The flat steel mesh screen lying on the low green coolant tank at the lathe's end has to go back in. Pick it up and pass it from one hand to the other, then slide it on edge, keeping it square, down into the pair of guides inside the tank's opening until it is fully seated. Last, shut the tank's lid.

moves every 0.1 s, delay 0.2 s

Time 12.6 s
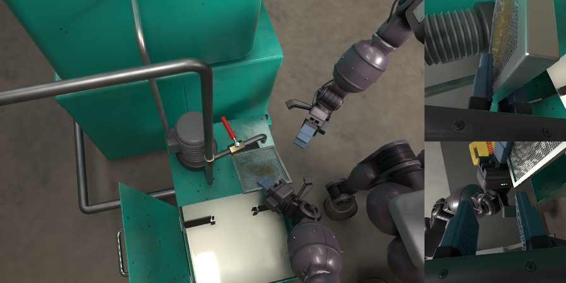C566 R567738352442513420510599509043e632657414 L537753326440537571509591460010e561675232

L511494475511502500500
L515492469514503500500e499500468
L518492463516504500500e499500466
R500500499 L519491462516504499500e501499467
R497501496 L518491461516503499500e503500468
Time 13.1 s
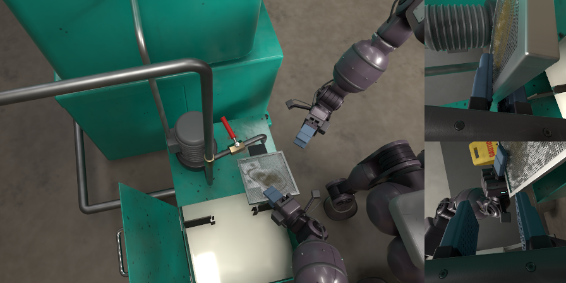C566 R567738352442513420510599509043e632657414 L542751315442525578508596475010e561676222

R494501491 L517490462516503500500e504499471
R491502487 L516492464516503500500e505501475
R489501485 L514492467514502500500e505500478
R489502485 L512494475511502499500e506501484
R491502486 L509496483508501500500e508502486
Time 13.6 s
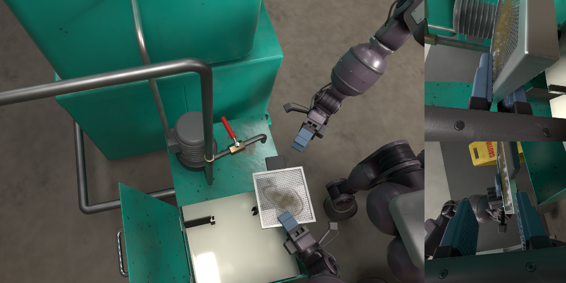C566 R564738349442513420510599509043e631659413 L551746296447503585509600501010e562675206

R493502488 L504498491e506503491
R495501491 L502500497502500500500e503502496
Le500500499
hold
R500500500
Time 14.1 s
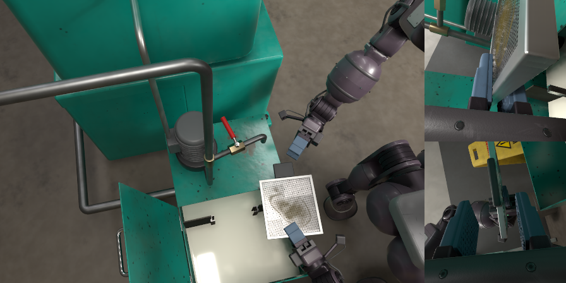C566 R560739343442513420510599509043e629663411 L554745290448496586510599510010e565676200

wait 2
R494502493500500500496
R488503485500500500491
R483504478
R482505478500500500492
R483504479
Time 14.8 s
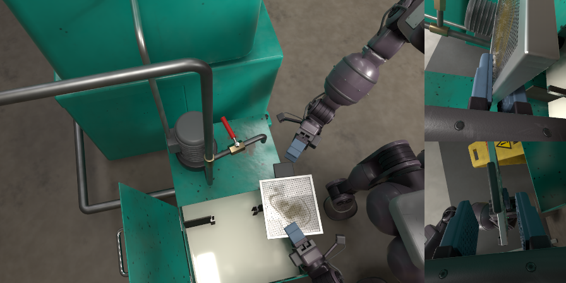C566 R558739340442513420509599509039e627665409 L554745290448496586509599510010e565676200

R486503483
R493502490
hold
hold
R500499500500500500469
